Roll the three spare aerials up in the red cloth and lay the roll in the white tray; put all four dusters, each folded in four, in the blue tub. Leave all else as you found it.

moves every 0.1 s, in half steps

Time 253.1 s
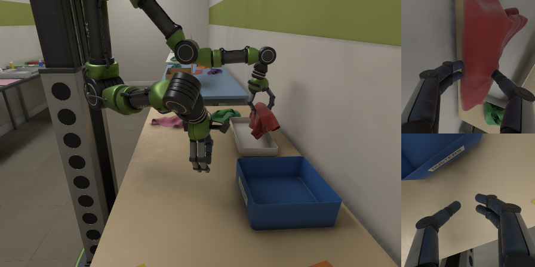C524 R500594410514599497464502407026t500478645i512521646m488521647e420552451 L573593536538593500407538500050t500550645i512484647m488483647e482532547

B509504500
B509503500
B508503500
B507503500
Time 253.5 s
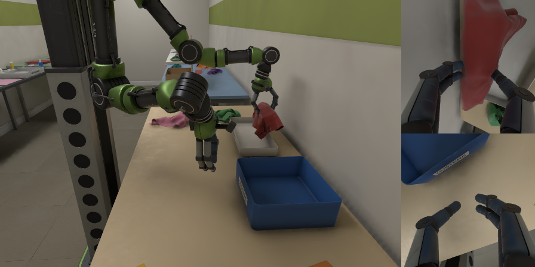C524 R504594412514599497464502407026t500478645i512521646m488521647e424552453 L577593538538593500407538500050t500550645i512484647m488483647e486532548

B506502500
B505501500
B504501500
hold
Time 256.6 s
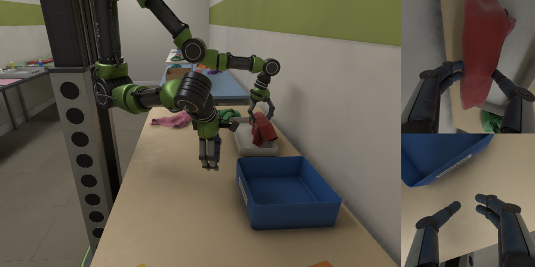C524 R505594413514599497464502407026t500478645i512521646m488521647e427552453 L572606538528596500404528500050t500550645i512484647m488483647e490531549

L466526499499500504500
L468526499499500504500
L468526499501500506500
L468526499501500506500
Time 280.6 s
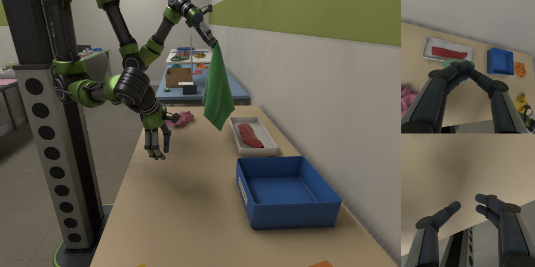C524 R466594428514599497464502407026t500478645i512521646m488521647e387552469 L510521530562576481504473404000t500504644i512496646m488495647e419548568

hold
hold
hold
hold
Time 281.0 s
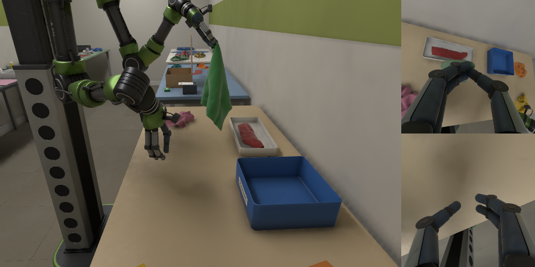C524 R466594428514599497464502407026t500478645i512521646m488521647e387552469 L510521530562576481504473404000t500504644i512496646m488495647e419548568

hold
hold
hold
hold
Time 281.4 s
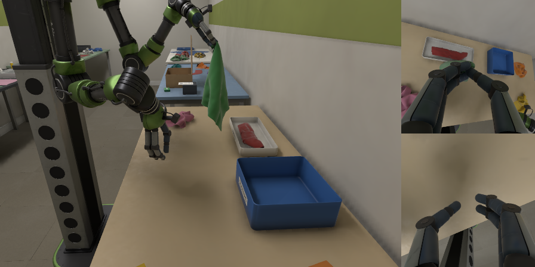C524 R466594428514599497464502407026t500478645i512521646m488521647e387552469 L510521530562576481504473404000t500504644i512496646m488495647e419548568

hold
hold
hold
hold
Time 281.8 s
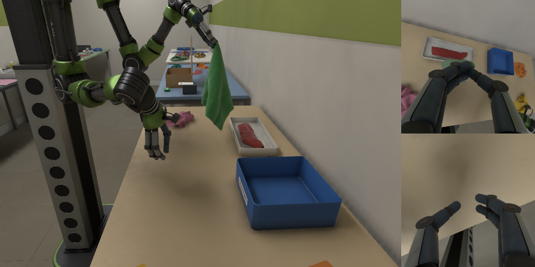C524 R466594428514599497464502407026t500478645i512521646m488521647e387552469 L510521530562576481504473404000t500504644i512496646m488495647e419548568

hold
hold
hold
hold
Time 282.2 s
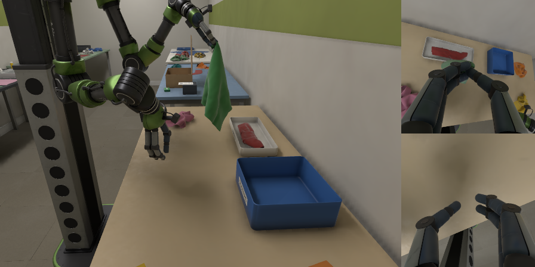C524 R466594428514599497464502407026t500478645i512521646m488521647e387552469 L510521530562576481504473404000t500504644i512496646m488495647e419548568

hold
hold
hold
hold
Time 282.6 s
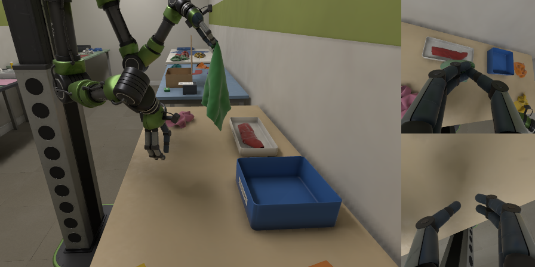C524 R466594428514599497464502407026t500478645i512521646m488521647e387552469 L510521530562576481504473404000t500504644i512496646m488495647e419548568

hold
hold
hold
hold
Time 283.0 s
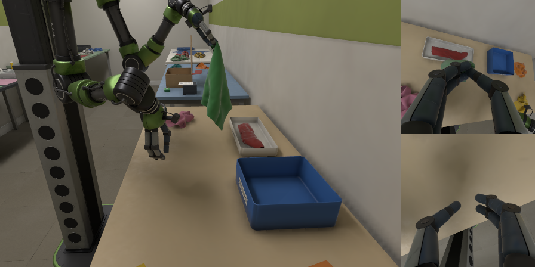C524 R466594428514599497464502407026t500478645i512521646m488521647e387552469 L510521530562576481504473404000t500504644i512496646m488495647e419548568

hold
hold
hold
hold
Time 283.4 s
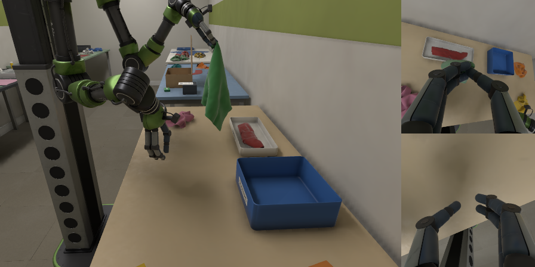C524 R466594428514599497464502407026t500478645i512521646m488521647e387552469 L510521530562576481504473404000t500504644i512496646m488495647e419548568

hold
hold
R504498511501496498500t500495500i500504500m500504500
R510496523501492496500t500487500i500513500m500513500
R522492541502488494500t500479500i500521500m500521500
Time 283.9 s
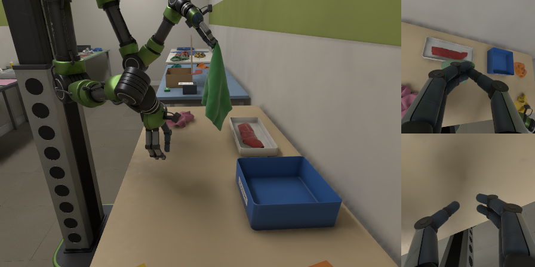C524 R467594430515599498466503406035t500473646i512525647m488525647e387552469 L510521530562576481504473404000t500504644i512496646m488495647e419548568

R529490554503482492500
R540488573503476490500
R548486586504472488500
R555484599505468486500
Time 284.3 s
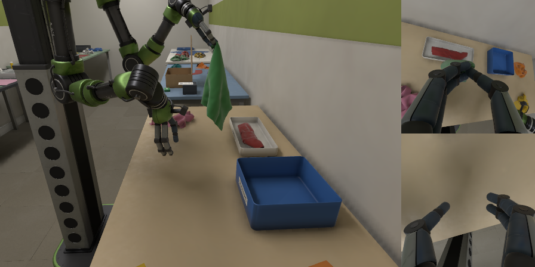C524 R473592440519598501478505403068t500457645i512542646m488542647e386552468 L510521530562576481504473404000t500504644i512496646m488495647e419548568

R561482609506464485500
R561482616506462482500
R555480617507462480500
R537478618507464478500
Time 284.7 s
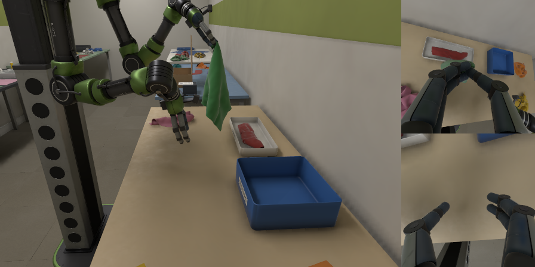C524 R484590458527596508499509400069t500456645i512542646m488542647e388552465 L510521530562576481504473404000t500504644i512496646m488495647e419548568

R516476615506464472500
R497476613507466468500 L497498500
R485476609508468466500
R479476607509468464500
